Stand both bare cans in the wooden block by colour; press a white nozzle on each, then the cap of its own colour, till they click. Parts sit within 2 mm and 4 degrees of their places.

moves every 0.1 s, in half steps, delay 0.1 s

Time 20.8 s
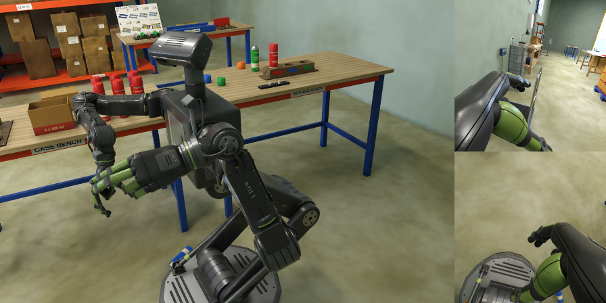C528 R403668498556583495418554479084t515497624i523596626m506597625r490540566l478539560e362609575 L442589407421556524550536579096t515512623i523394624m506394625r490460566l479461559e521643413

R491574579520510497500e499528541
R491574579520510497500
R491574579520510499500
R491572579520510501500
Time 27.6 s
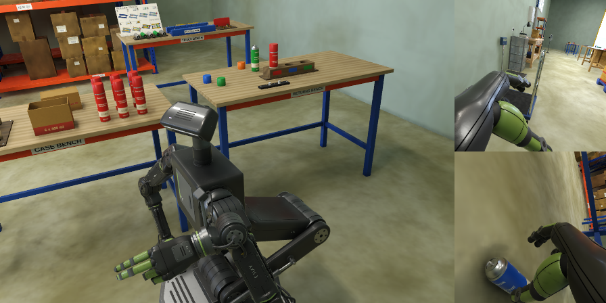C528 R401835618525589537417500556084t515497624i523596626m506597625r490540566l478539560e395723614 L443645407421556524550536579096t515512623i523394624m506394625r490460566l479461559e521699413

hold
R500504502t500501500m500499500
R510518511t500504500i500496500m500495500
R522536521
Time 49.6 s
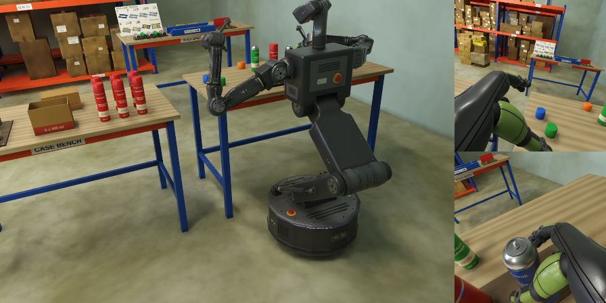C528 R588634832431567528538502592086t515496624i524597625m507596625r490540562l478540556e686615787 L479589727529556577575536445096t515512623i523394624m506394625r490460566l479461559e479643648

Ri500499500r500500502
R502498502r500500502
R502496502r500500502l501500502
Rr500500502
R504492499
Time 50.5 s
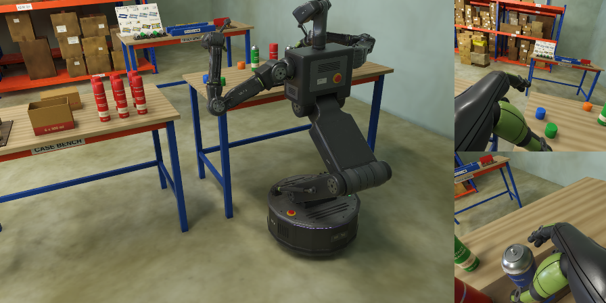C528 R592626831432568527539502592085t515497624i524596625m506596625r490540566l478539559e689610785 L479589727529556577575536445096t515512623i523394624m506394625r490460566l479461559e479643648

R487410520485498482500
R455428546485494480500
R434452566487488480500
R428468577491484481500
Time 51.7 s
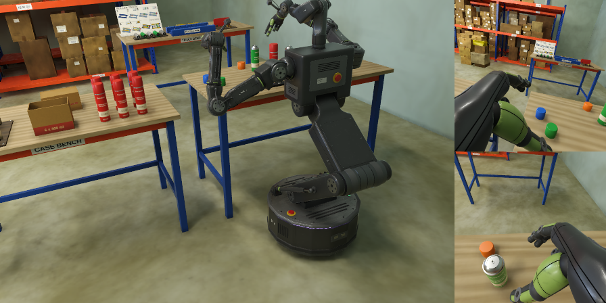C528 R551605859453588497498502600085t515497624i524596625m506596625r490540566l478539559e629592790 L479589727529556577575536445096t515512623i523394624m506394625r490460566l479461559e480643648

R475532506504494501500
hold
hold
hold
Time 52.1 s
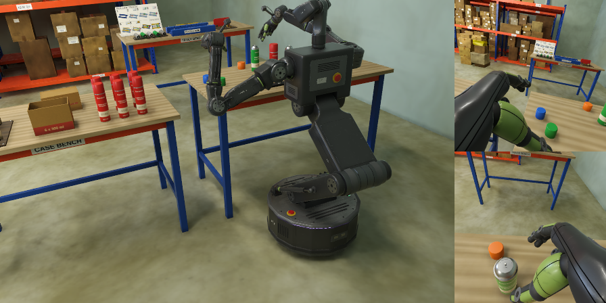C528 R546611860453588497493500600085t515497624i524596625m506596625r490540566l478539559e626595790 L479589727529556577575536445096t515512623i523394624m506394625r490460566l479461559e480642648

R491520497t500505500i500494500m500495500
R479544495
R467566495t500505500i500494500m500495500
R463574496t500505500i500494500m500495500
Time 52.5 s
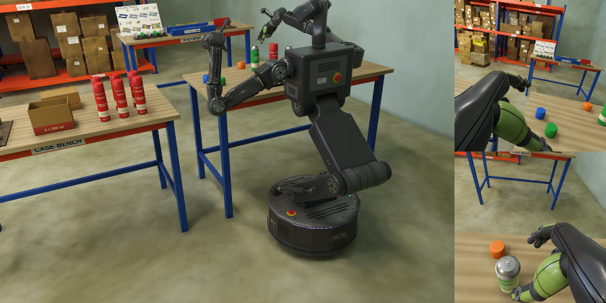C528 R543618859453588497494500600076t515501624i524591625m506592625r490540566l478539559e625599790 L479589727529556577575536445096t515512623i523394624m506394625r490460566l479461559e480643648

R465566496t500505500i500494500m500495500
R475550496t500505500i500494500m500495500
R487526496500500500500t500504500i500495500m500495500
Rt500504500i500495500m500495500
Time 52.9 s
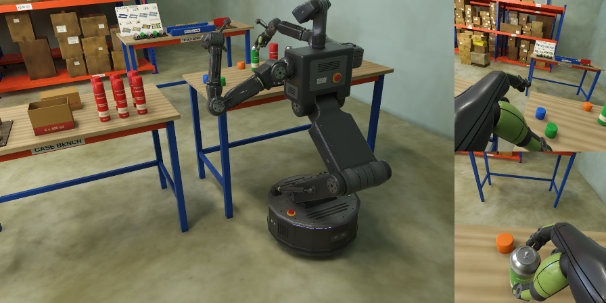C528 R535631859453588497494500600064t515507624i524584625m506586625r490540566l478539559e620605790 L479589727529556577575536445096t515512623i523394624m506394625r490460566l479461559e480643648

Rt500504500i500495500m500495500
Rt500504500i500495500m500495500
Rt500504500i500495500m500495500
Rt500504500i500495500m500495500
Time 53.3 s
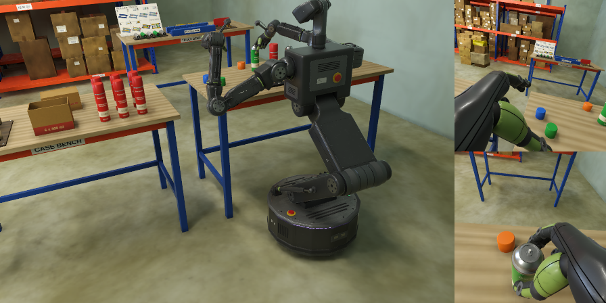C528 R535631859453588497494500600053t515511624i524578625m506580625r490540566l478539559e620605789 L479589727529556577575536445096t515512623i523394624m506394625r490460566l479461559e480643648

Rt500504500i500501500m500495500
Rt499500500i500501500m500495500
Rt500501500i500499500m500499500
Rt500510499i500494499m500495498r500500498l501500499
Rt501519497i499490498m500492497r500500497l501501497
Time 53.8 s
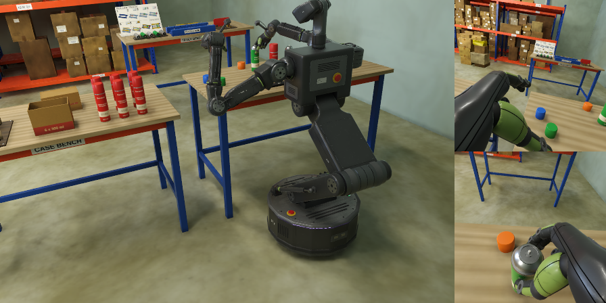C528 R535631859453588497494500600047t515514624i524576625m506576625r490540565l479539559e620605789 L479589727529556577575536445096t515512623i523394624m506394625r490460566l479461559e480643648

Rt502524495i499488498m500489496
R504492499m500489497r500500497l501501497
R514468498500502500500t502524495i499488498m500488497r500500497l501500498
R530442495i499487498l500500498e525468506
R561436490500506502500r500500497l500500498e568470519
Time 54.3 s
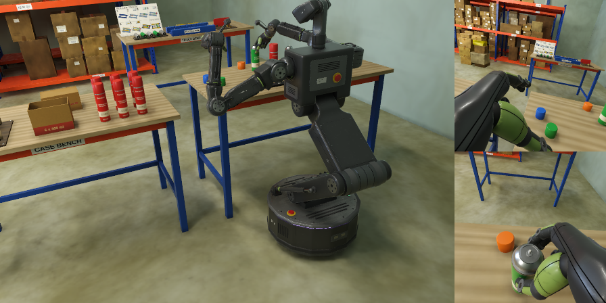C528 R537628859453588497494500600046t515515624i524576625m506576625r490540562l479540555e622602790 L479589727529556577575536445096t515512623i523394624m506394625r490460566l479461559e480643648

R593444487500512500500e599480524
R609454484500516500500r500501497l500501498e607488521
R611458484500516500500e605488511
R609462484500516500500e596488504
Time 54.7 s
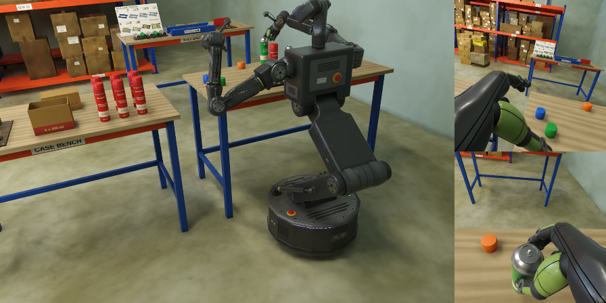C528 R556617856453588502504500600045t515515624i524575625m506575625r490541559l479541553e645599794 L479589727529556577575536445096t515512623i523394624m506394625r490460566l479461559e480643648

R607460484498516500500r500501498l500501498e589488497
R609458482498516500500e586488492
R610460482500516500500e581490489
R610464480500516500500r499501499e584492482
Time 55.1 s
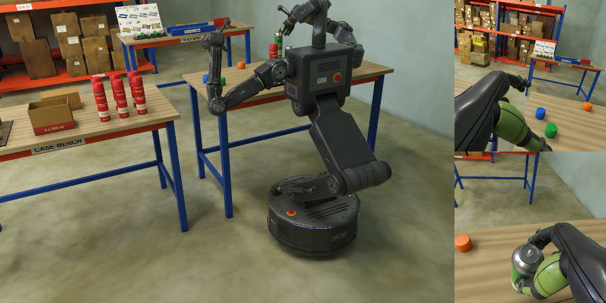C528 R578609853453588507516500599045t515515624i524575625m506575625r490542557l478542551e664597793 L479589727529556577575536445096t515512623i523394624m506394625r490460566l479461559e480643648

R611472475500516500500e584496478
R611484473498516500500e585504474
R607494472498514500500e582510470
R584516478500510500500e568516472
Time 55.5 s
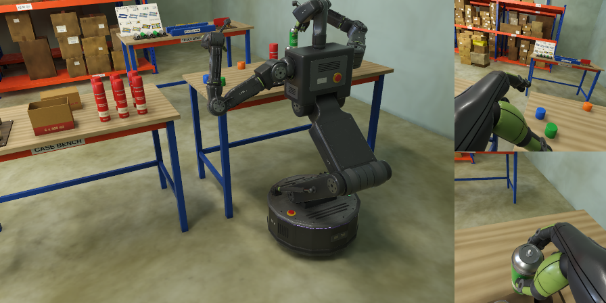C528 R602605848454588513528500596045t515515624i524575625m506575625r489543556l478542551e682597787 L479589727529556577575536445096t515512623i523394624m506394625r490460566l479461559e480643648

R558532484500506498500
R529526493
R510508498500502500500
hold
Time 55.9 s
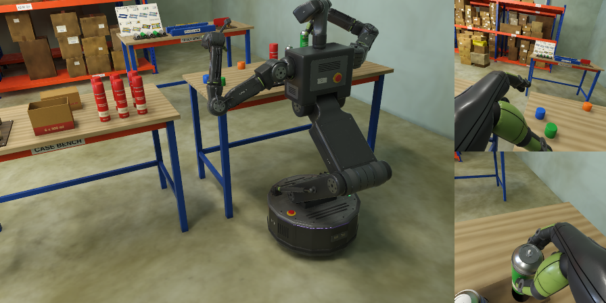C528 R612610845455588515531500595045t515515624i524575625m506575625r489543556l478542551e690600784 L479589727529556577575536445096t515512623i523394624m506394625r490460566l479461559e480643648

R500496498
R502498498498500500500
R500514490498500498500t503524496
R501532484498500498500
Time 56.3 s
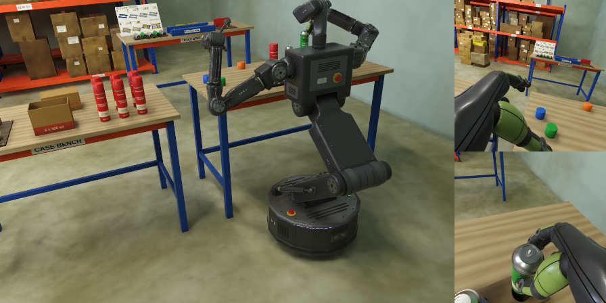C528 R612611844455588515532500595045t515515624i524575625m506576625r489543556l478542551e690601784 L479589727529556577575536445096t515512623i523394624m506394625r490460566l479461559e480643648

R502544488498500498500
R503546495
R502550498
R500548498
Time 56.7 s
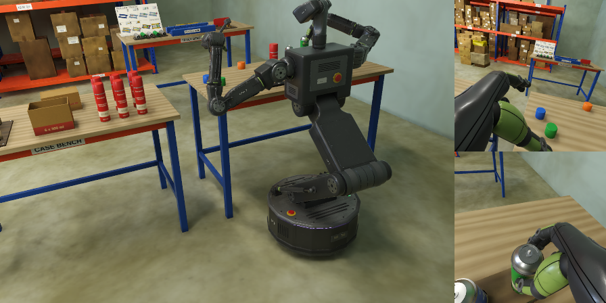C528 R612621842457589514532501595046t515515625i524575625m506575625r489543556l478542551e692605783 L479589727529556577575536445096t515512623i523394624m506394625r490460566l479461559e480643648

R500540500
R502528500
R502514500
hold
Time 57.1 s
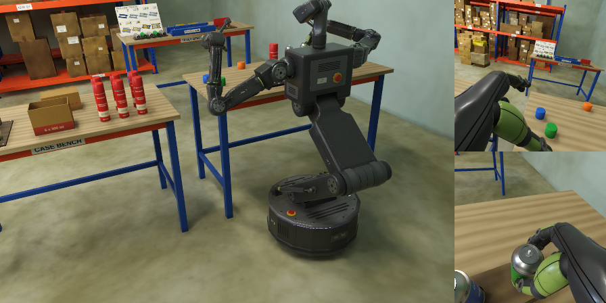C528 R612629842456589514532501595046t516515625i524575625m506575625r489543556l478542551e694608782 L479589727529556577575536445096t515512623i523394624m506394625r490460566l479461559e480643648

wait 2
Rt501512498i499494499m500494499
Rt499500500i500499500m500499500
Rt500498500i500502500m500502500
Rt500496500i500504500m500504500
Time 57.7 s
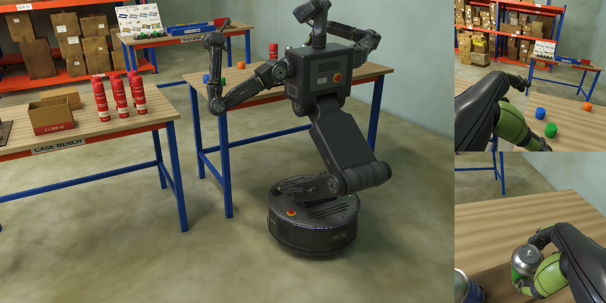C528 R612629842456589514532501595048t515513625i524575625m506576625r489543556l478542551e694608782 L479589727529556577575536445096t515512623i523394624m506394625r490460566l479461559e480643648

Rt501492500i500512500m500511500r500499502l500499501
Rt500491500i500512500m500512500r501497503l501497503
Rt500495500i500508500m500508500r500498506l501498505
Rr500499504
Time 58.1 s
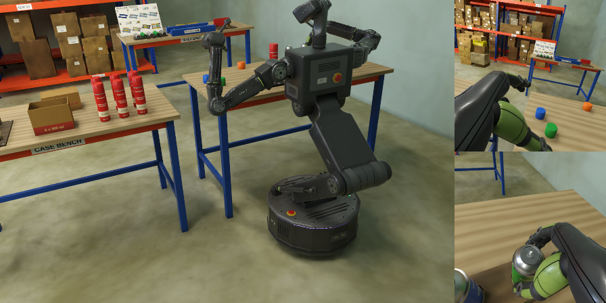C528 R612629842456589514532501595067t515505625i524587625m506587625r490540558l478540553e693608782 L479589727529556577575536445096t515512623i523394624m506394625r490460566l479461559e480643648

Rr500500503l500500502
R502498500r500500502l500501503
Rr500500502
R502496500r500500502
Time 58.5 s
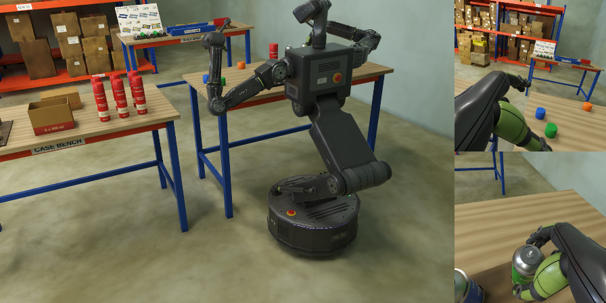C528 R612629842456589514532501595069t515505625i524588625m506588625r490540563l478540557e694608782 L479589727529556577575536445096t515512623i523394624m506394625r490460566l479461559e480643648

R506482499r500500502l500500501
R512456496r500500502e505478495
R515426493500494498500r500500502l500499501
R513404492501486494500
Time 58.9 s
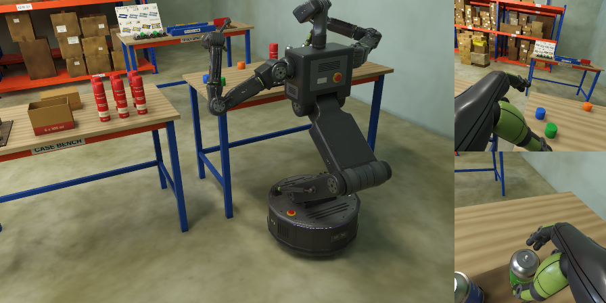C528 R614620841457589513531501595069t515505625i524588625m506588625r490540565l478540558e694604782 L479589727529556577575536445096t515512623i523394624m506394625r490460566l479461559e480643648

R495406481502480489500
R469428461504476487500l501500501
R451462439504472487500
R446500422502470486500
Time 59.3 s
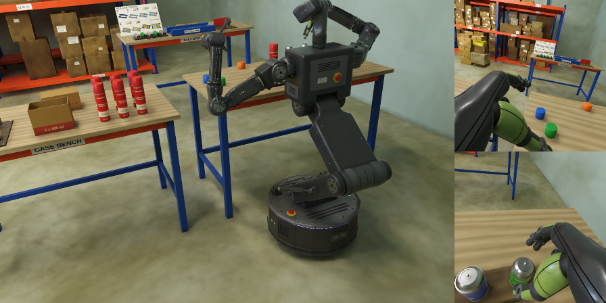C528 R609605833463592508513497599069t515505625i524588625m506588625r490540566l479539560e689597784 L479589727529556577575536445096t515512623i523394624m506394625r490460566l479461559e480643648

R447522414502470486500e487488504
R449534411504468485500
R447536412504468485500
R445538414502468486500
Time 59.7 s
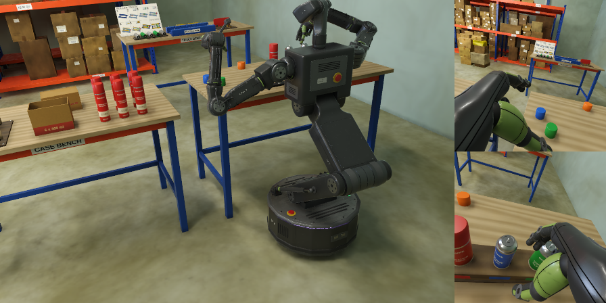C528 R598612814472596503490494599069t515505625i524588625m506588625r490540566l479539560e685596785 L479589727529556577575536445096t515512623i523394624m506394625r490460566l479461559e480643648

R443538416502468486500
R440538419504466485500
R436538421504466485500
R433540426502468486500e428490520
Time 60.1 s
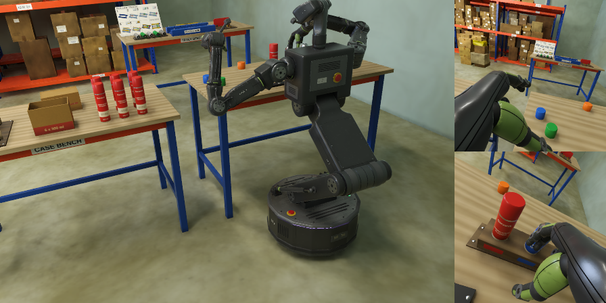C528 R585620796483599500465494593069t515505625i524588625m506588625r490540566l479539560e674595790 L479589727529556577575536445096t515512623i523394624m506394625r490460566l479461559e480643648

R433546428502470486500e422490517
R434552432502470486500e419498515
R441564439502472488500
R447576448502474488500
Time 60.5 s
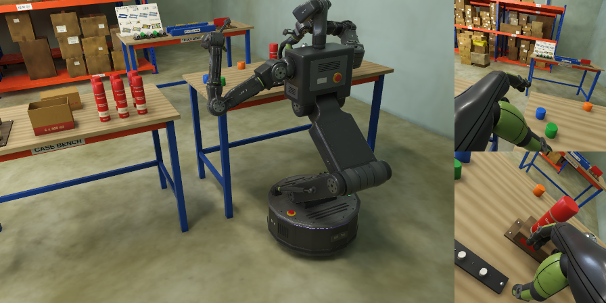C528 R571632781495600499445498583069t515505625i524588625m506588625r490540566l479539560e657595793 L479589727529556577575536445096t515512623i523394624m506394625r490460566l479461559e480643648

R461578460503480491500
R476572478501488496500
R490552489500494498500
R499524496
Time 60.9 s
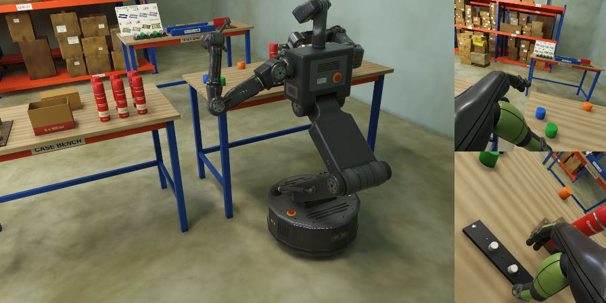C528 R564647775500600500436500577069t515505625i524588625m506588625r490540566l479539560e648602795 L479589727529556577575536445096t515512623i523394624m506394625r490460566l479461559e480643648

hold
hold
hold
R502520502t500504500i499495500m500495500
R502542502
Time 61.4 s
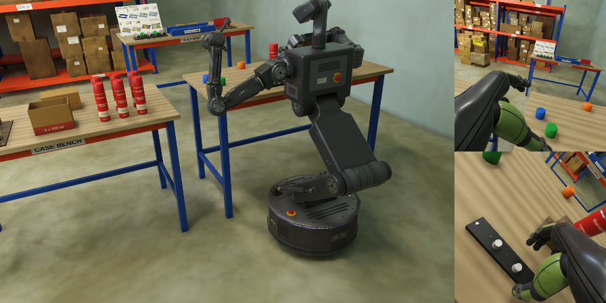C528 R564648775500600500436500577069t515505625i524588625m506588625r490540566l479539560e648603795 L479589727529556577575536445096t515512623i523394624m506394625r490460566l479461559e480643648

R502540502t500504500i500495500m500495500e503518504
R502526502t499504500i500495500m500495500
R502512500t499504500i500495500m500495500
Rt500504500i500495500m500495500
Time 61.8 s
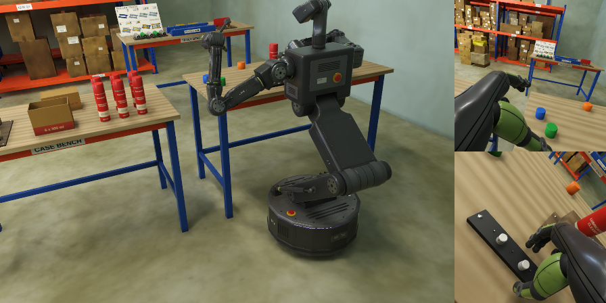C528 R565656775500600500436500577057t515510625i524581625m506581626r490540566l479539560e648607795 L479589727529556577575536445096t515512623i523394624m506394625r490460566l479461559e480643648

Rt500504500i500495500m500495500
Rt500504500i500495500m500495500
Rt500504500i500495500m500495500
Rt500504500i500495500m500495500
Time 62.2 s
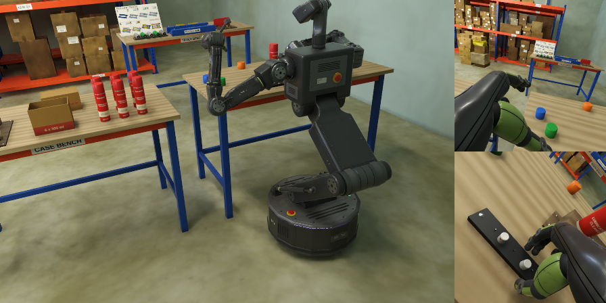C528 R565656775500600500436500577046t515514625i524575625m506575626r490540566l479539560e648607795 L479589727529556577575536445096t515512623i523394624m506394625r490460566l479461559e480643648

Rt500505500i500495500m500495500
Rt500505500i500495500m500495500
Rt500505500i500495500m500495500
Rt500505500i500495500m500495500
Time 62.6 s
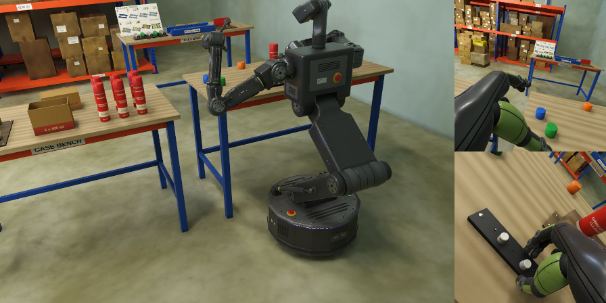C528 R565656775500600500436500577034t515520625i524569625m506569626r490540566l479539560e648607795 L479589727529556577575536445096t515512623i523394624m506394625r490460566l479461559e480643648

Rt500505500i500495500m500495500
Rt500505500i500495500m500495500
Rt500505500i500494500m500494500
Rt500506500i500494500m500494500
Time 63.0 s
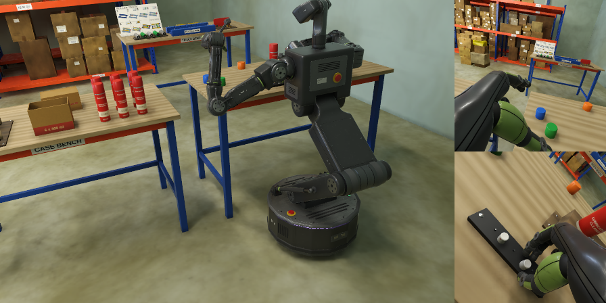C528 R565656775500600500436500577022t515526625i524563626m506563626r490540566l479539560e648607795 L479589727529556577575536445096t515512623i523394624m506394625r490460566l479461559e480643648

Rt500506500i500494500m500494500
Rt500506500i500494500m500494500
Rt500506500i500494500m500494500
Rt500502499i500496499m500499499
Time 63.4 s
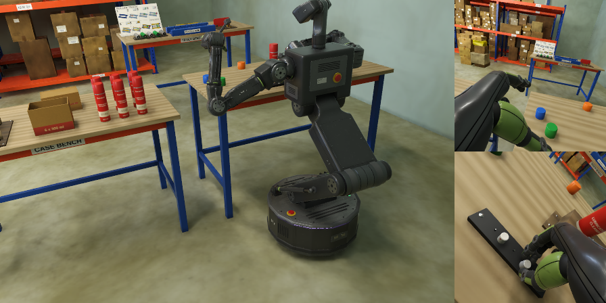C528 R565656775500600500436500577010t515531625i524556626m506556626r490540566l479539560e648607795 L479589727529556577575536445096t515512623i523394624m506394625r490460566l479461559e480643648

Rt500507498m500497498r500500499l500500499
Rt501513496i498496498m500495497r500500497l500500497
Rt502517494i498494497m500493496
Rt502515495r500500497
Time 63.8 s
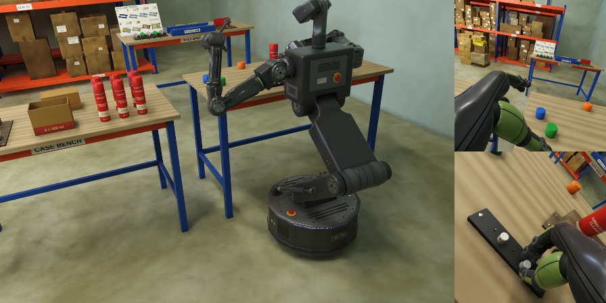C528 R565656775500600500436500577008t515532624i524555626m506555626r490540564l479539558e648607795 L479589727529556577575536445096t515512623i523394624m506394625r490460566l479461559e480643648

R505484503t502516495i498492497m499492496r500500497l501501498
R507458507t502516495i498491497l501501498
R518436521500504500500r500500497l501501498
R531428539500508500500r500500497l500500498
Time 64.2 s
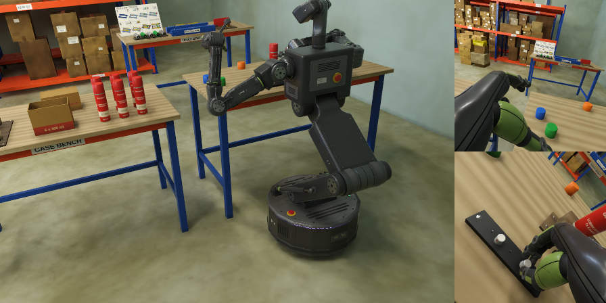C528 R566651776500600500436500577007t515534624i524555626m506555625r490540561l479540555e651603795 L479589727529556577575536445096t515512623i523394624m506394625r490460566l479461559e480643648

R542426556500510500500
R547430563500510500500i498491496r500501497l500500498
R550434567500512500500e557472487
R548436569500514500500e552472485
